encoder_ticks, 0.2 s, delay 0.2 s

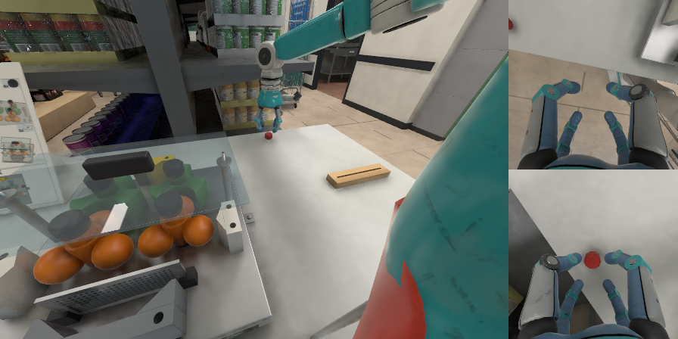R joints 56 63 -71 60 91 -70 -75, 510 -509 870, -1 0 -100, 14 99 -1, 48, tips 0 -31 123, 31 0 123, 0 30 123, -31 0 123. L joints 54 85 -55 134 -91 84 0, 323 326 1018, 1 -1 -100, 47 -88 1, 54, tips 0 33 123, 33 0 123, 0 -34 123, -33 0 123. Torso joints 518. Base. Head -45 38. Camera 137 -61 1125, 56 -56 -61, -71 -71 0
2685,2764,1239,2728,3078,1251,1197,48,0,-31,123,31,0,123,0,30,123,-31,0,123,2667,3015,1418,3578,1012,3001,2051,54,0,33,123,33,0,123,0,-34,123,-33,0,123,518,0,0,2048,1535,2480

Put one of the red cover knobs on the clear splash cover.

2683,2763,1239,2725,3078,1253,1195,48,0,-31,123,31,0,124,0,30,123,-31,0,124,2663,3018,1417,3576,1009,2997,2046,54,0,34,123,33,0,123,0,-34,123,-34,0,123,518,0,0,2048,1536,2480
